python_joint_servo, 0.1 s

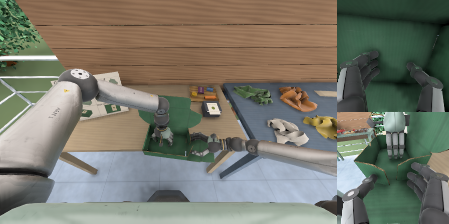R joints 51 66 -101 100 -2 39 132, 424 -150 826, 13 95 -29, 99 -13 -1, 69, tips 0 -46 145, 23 50 147, 0 41 146, -23 41 146. L joints 93 10 -120 96 -60 2 78, 462 33 802, -3 1 -100, 12 99 0, 67, tips 0 42 145, 23 -41 147, 0 -42 147, -23 -39 147. Torso joints 736. Base. Head 0 49. Camera 129 -2 1461, 66 0 -75, 0 -100 0
right.servo_j([0.889, 1.156, -1.754, 1.746, -0.033, 0.681, 2.304])
right.gripper.move(0.069)
right.move_thumb(0.000, -0.046, 0.145)
right.move_index(0.023, 0.050, 0.147)
right.move_middle(0.000, 0.041, 0.146)
right.move_ring(-0.023, 0.041, 0.146)
left.servo_j([1.620, 0.181, -2.101, 1.677, -1.055, 0.028, 1.356])
left.gripper.move(0.067)
left.move_thumb(0.000, 0.042, 0.145)
left.move_index(0.023, -0.041, 0.147)
left.move_middle(0.000, -0.042, 0.147)
left.move_ring(-0.023, -0.039, 0.147)
torso.move(0.736)
base.move(0.000, 0.000, 0.000)
head.move(-0.001, 0.851)

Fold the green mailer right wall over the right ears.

right.servo_j([0.877, 1.092, -1.732, 1.768, -0.036, 0.597, 2.317])
right.gripper.move(0.088)
right.move_thumb(0.000, -0.058, 0.145)
right.move_index(0.023, 0.060, 0.147)
right.move_middle(0.000, 0.059, 0.146)
right.move_ring(-0.023, 0.059, 0.146)
left.servo_j([1.606, 0.145, -2.114, 1.629, -1.076, 0.052, 1.355])
left.gripper.move(0.070)
left.move_middle(0.000, -0.045, 0.148)
left.move_ring(-0.023, -0.053, 0.149)
head.move(-0.002, 0.852)
